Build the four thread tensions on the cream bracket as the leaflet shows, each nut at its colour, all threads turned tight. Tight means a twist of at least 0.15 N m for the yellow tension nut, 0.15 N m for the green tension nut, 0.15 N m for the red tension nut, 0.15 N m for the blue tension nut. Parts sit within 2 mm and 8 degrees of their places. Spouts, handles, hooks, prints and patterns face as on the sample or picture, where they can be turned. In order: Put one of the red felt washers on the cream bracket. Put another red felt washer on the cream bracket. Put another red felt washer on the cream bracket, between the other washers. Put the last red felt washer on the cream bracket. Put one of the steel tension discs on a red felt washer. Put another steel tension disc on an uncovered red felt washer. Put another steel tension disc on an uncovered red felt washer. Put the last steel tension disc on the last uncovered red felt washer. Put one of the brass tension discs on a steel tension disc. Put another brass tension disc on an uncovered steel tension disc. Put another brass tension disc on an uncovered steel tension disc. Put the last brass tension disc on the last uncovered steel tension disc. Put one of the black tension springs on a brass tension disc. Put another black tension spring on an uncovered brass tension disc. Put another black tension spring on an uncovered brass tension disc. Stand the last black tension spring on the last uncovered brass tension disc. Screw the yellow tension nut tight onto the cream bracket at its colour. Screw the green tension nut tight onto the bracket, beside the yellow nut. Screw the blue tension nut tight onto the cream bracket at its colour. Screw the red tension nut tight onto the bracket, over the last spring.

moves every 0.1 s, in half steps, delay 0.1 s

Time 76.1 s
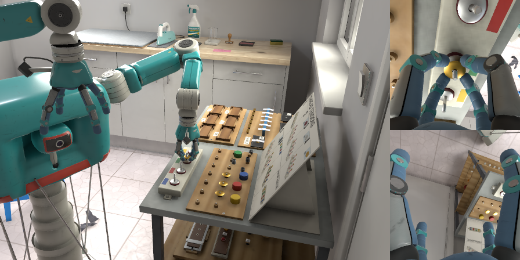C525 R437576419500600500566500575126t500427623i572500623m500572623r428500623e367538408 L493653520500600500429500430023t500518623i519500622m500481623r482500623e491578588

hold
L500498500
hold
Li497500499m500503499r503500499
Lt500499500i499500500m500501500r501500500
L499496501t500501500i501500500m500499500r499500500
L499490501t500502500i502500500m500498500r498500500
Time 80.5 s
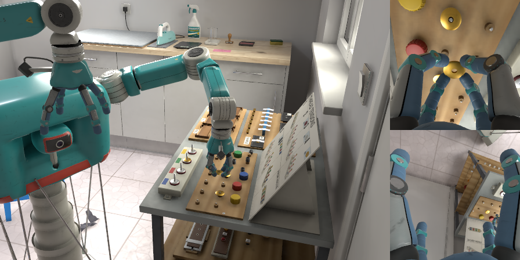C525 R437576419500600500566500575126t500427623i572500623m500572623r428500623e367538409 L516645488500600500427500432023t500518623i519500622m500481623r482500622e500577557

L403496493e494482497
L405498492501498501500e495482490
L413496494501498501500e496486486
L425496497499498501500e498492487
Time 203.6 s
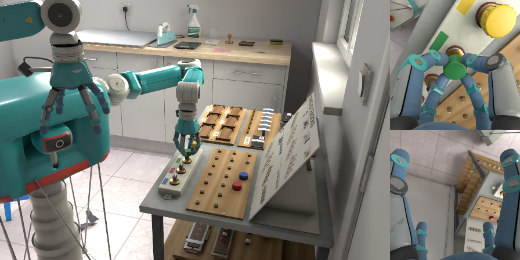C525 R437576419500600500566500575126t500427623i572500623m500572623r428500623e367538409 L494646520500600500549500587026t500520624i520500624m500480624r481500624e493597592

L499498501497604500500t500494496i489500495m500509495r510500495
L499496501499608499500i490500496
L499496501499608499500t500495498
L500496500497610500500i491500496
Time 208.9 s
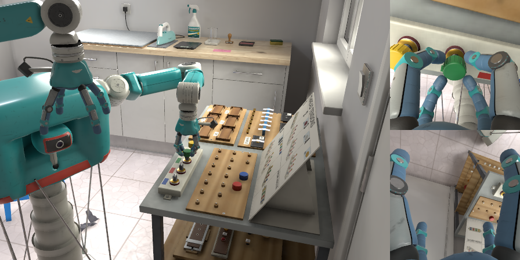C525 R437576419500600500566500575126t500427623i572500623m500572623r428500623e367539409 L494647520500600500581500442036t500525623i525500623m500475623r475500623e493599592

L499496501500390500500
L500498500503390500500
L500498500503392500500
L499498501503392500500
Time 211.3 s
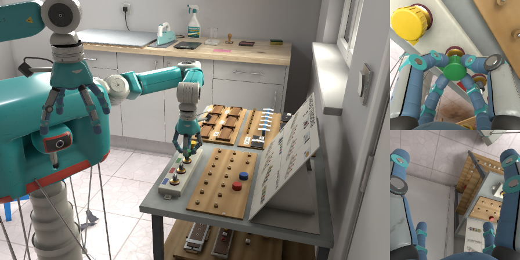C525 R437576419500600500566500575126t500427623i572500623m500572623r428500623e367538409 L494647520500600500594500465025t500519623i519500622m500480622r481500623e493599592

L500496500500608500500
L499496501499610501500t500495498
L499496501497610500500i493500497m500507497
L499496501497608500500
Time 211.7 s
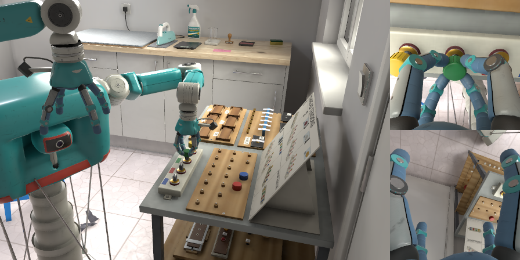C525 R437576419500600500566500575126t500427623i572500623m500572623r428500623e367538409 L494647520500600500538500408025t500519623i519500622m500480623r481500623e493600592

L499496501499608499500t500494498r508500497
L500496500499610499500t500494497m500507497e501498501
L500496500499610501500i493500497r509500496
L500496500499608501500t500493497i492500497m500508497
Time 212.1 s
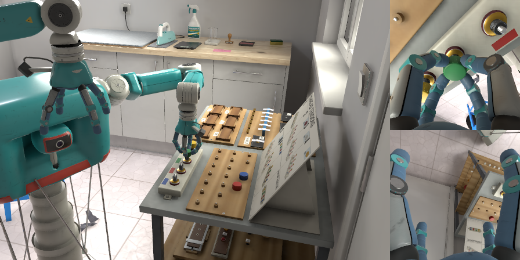C525 R437576419500600500566500575126t500427623i572500623m500572623r428500623e367538409 L493647520500600501459500409025t500519623i519500622m500481622r481500623e493601592

L500496500497608500500
L499496501497610500500
L500496500499610499500
L500496500499608499500
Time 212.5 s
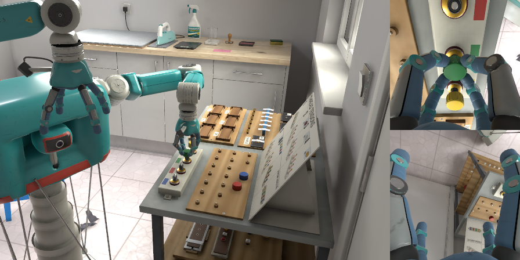C525 R437576419500600500566500575126t500427623i572500623m500572623r428500623e367538409 L493647520500600500405500468024t500519623i519500622m500481622r481500623e493602591

L500496500497608500500
L500496500499608501500
L500496500499610499500
L500496500499610499500
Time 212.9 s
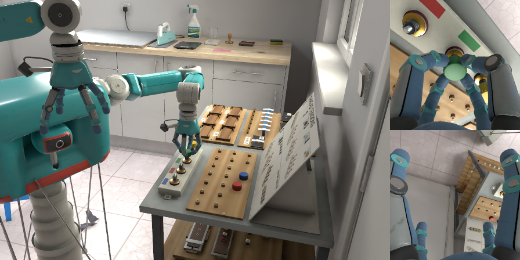C525 R437576419500600500566500575126t500427623i572500623m500572623r428500623e367538409 L493647520500600500412500547024t500519623i519500623m500481622r481500623e493603591

L500496500497608500500
L500496500499608501500
L500496500500602500500
L500496500499564499500
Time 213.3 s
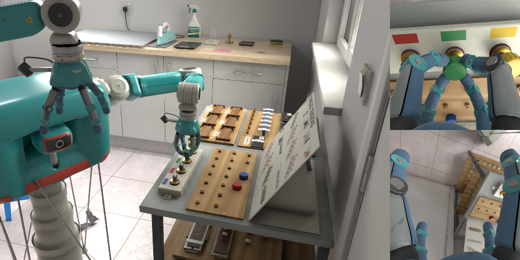C525 R437576419500600500566500575126t500427623i572500623m500572623r428500623e367538409 L493647520500600501472499596024t500519623i519500623m500481622r481500622e493605591

hold
L500496500500504500500
hold
hold
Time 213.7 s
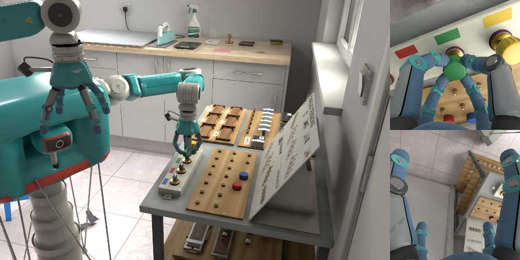C525 R437576419500600500566500575126t500427623i572500623m500572623r428500623e367538409 L494647520500600501483499598024t500519623i519500623m500481622r481500622e493605591

Lt500495498i494500498m500505498r506500498
L500496500500492500500t500498499i498500499m500502499r502500499
L500496500500456500500t500501500i501500500m500499500r499500500
L499496501501416499500t500502500i502500500m500498500r498500500
L497496500501396499500t500503500i503500500m500497500r497500500
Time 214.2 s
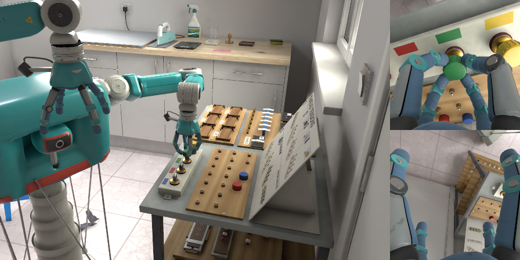C525 R437576419500600500566500575126t500427623i572500623m500572623r428500623e367538409 L494647520500600500461500592027t500520623i521500623m500480622r480500623e493604591

L497496500500394500500t500504500i503500500m500496500r496500500
L499498501501394501500m500498500
L499498501503394500500
L499498501503394500500i501500500m500499500e500488500
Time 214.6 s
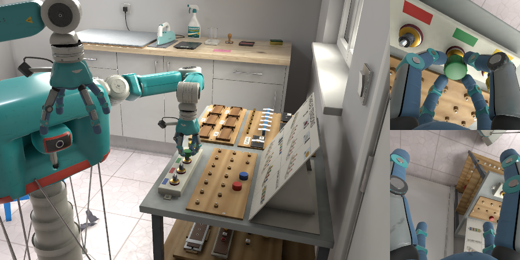C525 R437576419500600500566500575126t500427623i572500623m500572623r428500623e367538409 L494647520500600500407500536034t500524624i524500623m500477623r477500623e493603591

L499498501500394500500i501500500
L499498501500394500500m500498501r499500501
L499498501503394500500
L499498501503394500500
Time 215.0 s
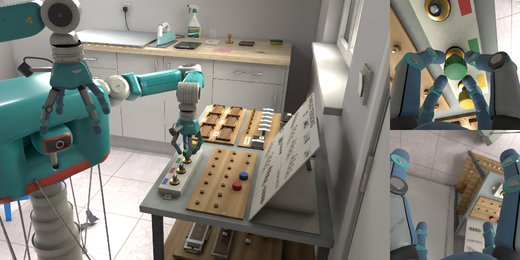C525 R437576419500600500566500575126t500427623i572500623m500572623r428500623e367539409 L493647520500600500409500459035t500525624i525500623m500476623r476500623e493601591

L497498500501394499500
L499498501501396499500
L499496501500394500500
L500496500500394500500
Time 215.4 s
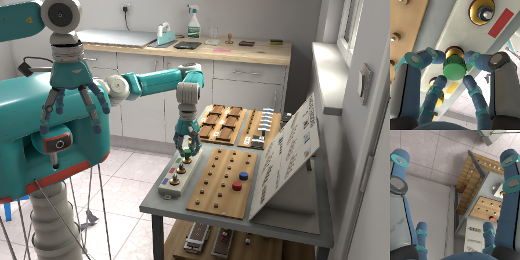C525 R437576419500600500566500575126t500427623i572500623m500572623r428500623e367539409 L493647520500600501466501406036t500525624i525500623m500475623r475500624e493600592

L497498500501394499500
L499498501503394500500
L499498501501394501500
L500498500500394500500
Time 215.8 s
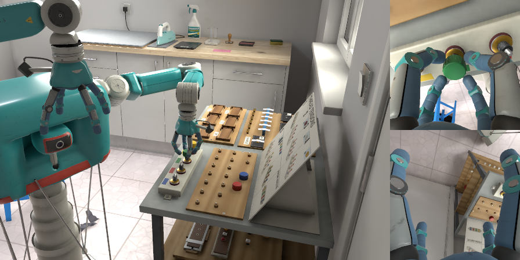C525 R437576419500600500566500575126t500427623i572500623m500572623r428500623e367539409 L493647520500600500544501410036t500525624i525500623m500475623r475500624e493599592

L499498501501394499500
L499498501503394500500
L499496501503394500500
L500496500501394499500
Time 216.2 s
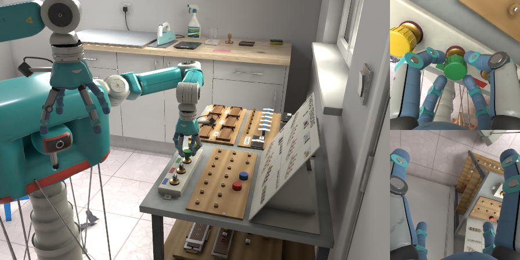C525 R437576419500600500566500575126t500427623i572500623m500572623r428500623e367539409 L493647520500600500595500469036t500525624i525500623m500475623r475500624e493599592

L497498500501394499500
L497498500501394501500
L499498501501394501500
L500498500501394499500
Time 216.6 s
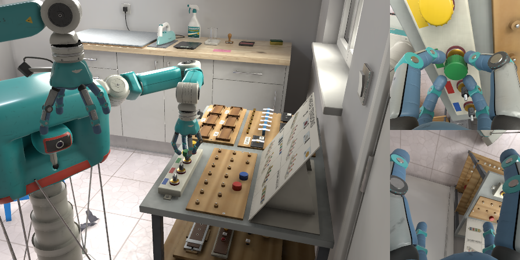C525 R437576419500600500566500575126t500427623i572500623m500572623r428500623e367539409 L493647520500600500589500546036t500525624i525500623m500475623r475500624e493598592

L499498501501402499500
L499498501500440500500
L499498501500478500500
hold
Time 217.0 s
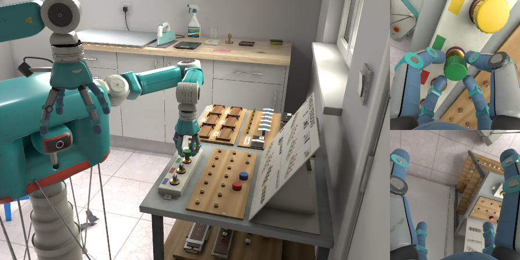C525 R437576419500600500566500575126t500427623i572500623m500572623r428500623e367539409 L493647520500600500550500587036t500525624i525500623m500475623r475500624e492597592

hold
Lt500495500i496500500m500505500r505500500
L500496500500502500500t500494500i495500500m500506500r506500500
Lt500494500i495500500r506500500
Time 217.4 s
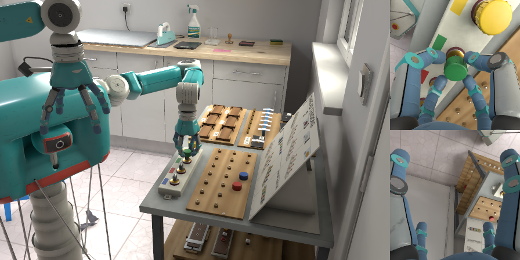C525 R437576419500600500566500575126t500427623i572500623m500572623r428500623e367539409 L493647520500600500550500587030t500521624i522500623m500478624r478500624e493597592

L499498501500506500500t500494500i495500500m500506500r507500500
L497498500500542500500t500499499i495500499m500506499r502500499
L497498500499582501500t500497498i498500499m500503498r504500498
L499498501499600501500t500492496i491500496m500510495r512500494
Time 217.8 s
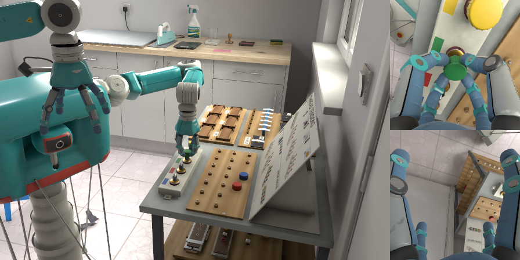C525 R437576419500600500566500575126t500427623i572500623m500572623r428500623e367539409 L493647520500600501574500567026t500520624i519500623m500481624r480500624e493598592

L499498501497604500500t500486494i485500493m500515492r518500491
L497496500497604500500t500488495i486500493r517500492
L497496500499604499500i487500494r516500493e500498503
L497496500499604499500t500487494i485500493m500516493r517500492
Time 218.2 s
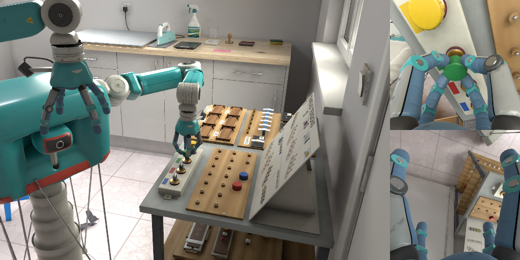C525 R437576419500600500566500575126t500427623i572500623m500572623r428500623e367539409 L493647520500600500600500495023t500519623i518500623m500482623r481500623e493598592

L497496500497604500500t500486493i483500491m500518491r519500490
L497496500499604501500t500487494i485500493m500516493r517500492
L497496500497604500500t500486493i483500491m500517491r519500490
L497496500497604500500t500485492i482500490m500519490r521500489
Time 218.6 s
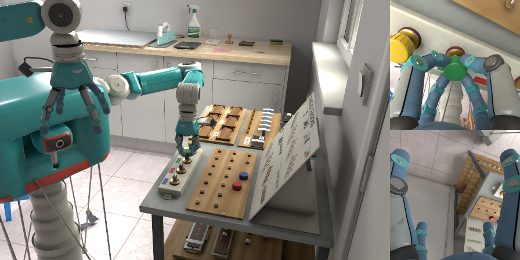C525 R437576419500600500566500575126t500427623i572500623m500572623r428500623e367538409 L493647520500600500568500426023t500518623i518500623m500482623r482500623e493599592

L497494500497604500500
L497496500500604500500
L497496500499604499500t500485493
L497494500497604500500
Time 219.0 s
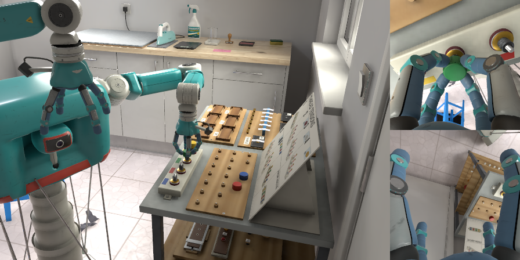C525 R437576419500600500566500575126t500427623i572500623m500572623r428500623e367538409 L493648520500600501496501400023t500518623i518500622m500482623r482500623e493601592

L497494500497604500500
L497496500499604501500
L499496501499604501500
L499496501497604500500
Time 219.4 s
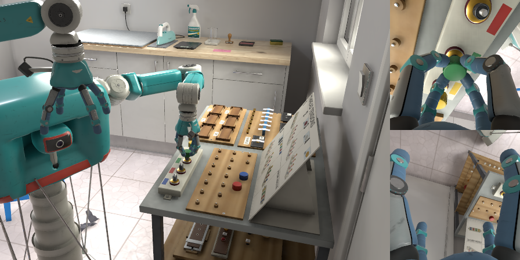C525 R437576419500600500566500575126t500427623i572500623m500572623r428500623e367538409 L493647520499600500427500432023t500518623i518500622m500482623r482500623e493602592

L497494500499604499500t500487494i484500493m500517492r518500491
L497494500499604499500t500489495i487501494m500514493r515501493e501498496
L499496501499604501500i486501494m500515493r516501493
L499496501499604501500i487501494m500514493r515501493
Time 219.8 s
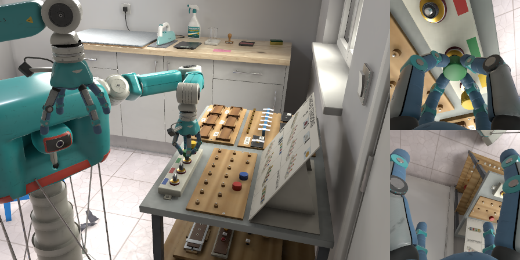C525 R437576419500600500566500575126t500427623i572500623m500572623r428500623e367538409 L493647520500600500400500504023t500518623i518500623m500481623r481500623e493602592

L499496501497604500500
L497496500499604499500t500488494i485501493m500516492r517501491
L497496500499596499500t500486493i483501491m500518491r519501490
L499496501500560500500t500485492i481500490m500520489r521500488
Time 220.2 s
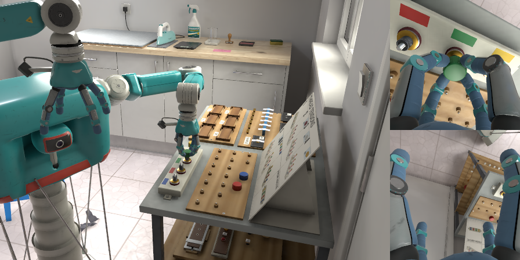C525 R437576419500600500566500575126t500427623i572500623m500572623r428500623e367538409 L493647520500600500430500571023t500518623i518500623m500481623r481500623e493603592

L499494501500522500500m500520490
Lr521500489
L499496501500502500500
hold
Lt500489495i486500493m500515493r516500492
Lt500496498i495500498m500505498r506500498
Lt500501500i501500500m500499500r499500500
Lt500502500i502500500m500498500r498500500
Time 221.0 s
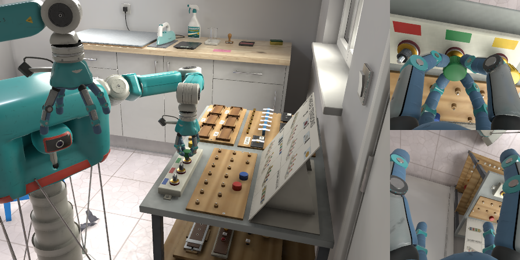C525 R437576419500600500566500575126t500427623i572500623m500572623r428500623e367538409 L493647520500600500437500577024t500519623i519500623m500481623r481500624e493604591

L499494501500494500500t500503500i503500500m500497500r497500500
L501480499500458500500t500504500i504500500m500496500r496500500
L508470497500418500500t500506500i507500500m500494500r494500500
L533474487501400501500i505500500m500495500
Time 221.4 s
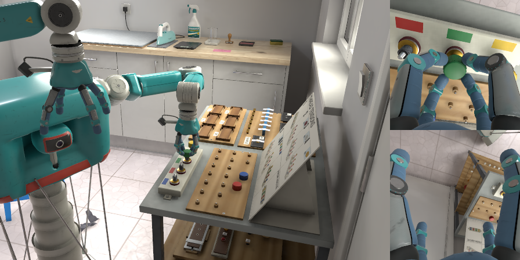C525 R437576419500600500566500575126t500427623i572500623m500572623r428500623e367538409 L494645520500600500421500562032t500523624i522500623m500477623r477500624e493602591

L561486477503398500500m500497500
L575496471501396499500
L579502469501396499500
L579504469501398499500r500500499
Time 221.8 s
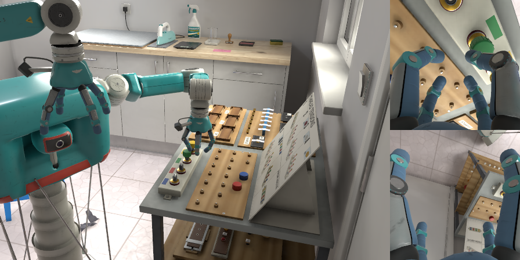C525 R437576419500600500566500575126t500427623i572500623m500572623r428500623e367538409 L507643515500600500401500488039t500526624i527500623m500473623r473500624e497605583

L579504469501398499500e518496457
L582504469501396499500e516492455
L582502469501396499500
L579504469500398497500
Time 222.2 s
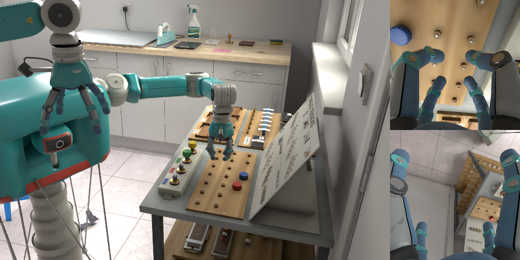C525 R437576419500600500566500575126t500427623i572500623m500572623r428500623e367538409 L525644508499600501438500422039t500526624i527500623m500473623r474500623e501606572

L575508471500398497500
L560518479501396499500
L540530485501396499500
L519530493501398499500
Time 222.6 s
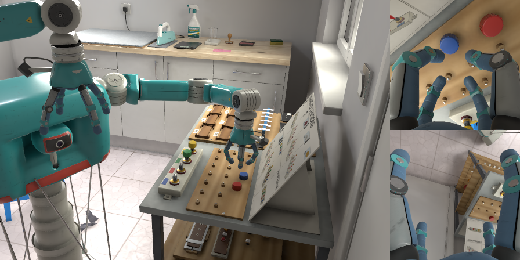C525 R437576419500600500566500575126t500427623i572500623m500572623r428500623e367538409 L540648502499600501512501401039t500526624i527500623m500473623r474500623e503608561

L504524498501404499500
L499512501499440499500
L499502501499480499500
hold
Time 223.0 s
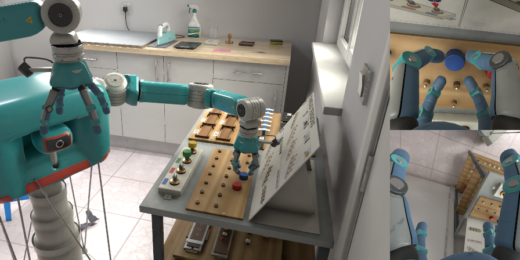C525 R437576419500600500566500575126t500427623i572500623m500572623r428500623e367538409 L542652501500600500562500422039t500526624i527500623m500473623r474500623e503611561

L497496500500500500500
hold
L499498501
L499506501
L496516502
